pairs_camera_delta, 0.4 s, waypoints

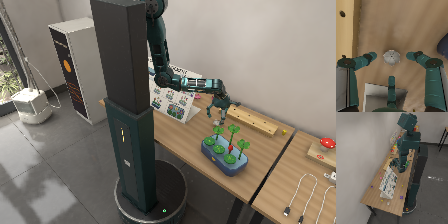R 293 33 1264, -2 80 60, -80 35 -49, 78, tips 0 -48 152, 41 24 152, -41 24 152. Base. Camera 845, 1 -80 -61

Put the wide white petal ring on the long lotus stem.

position x=+1 y=+4 z=+4 rotation rx=+0.3 ry=+0.1 rz=-0.3 thumb thumb_x=+0 thumb_y=+0 thumb_z=+0 index index_x=+1 index_y=+0 index_z=+0 middle middle_x=+0 middle_y=+1 middle_z=+0
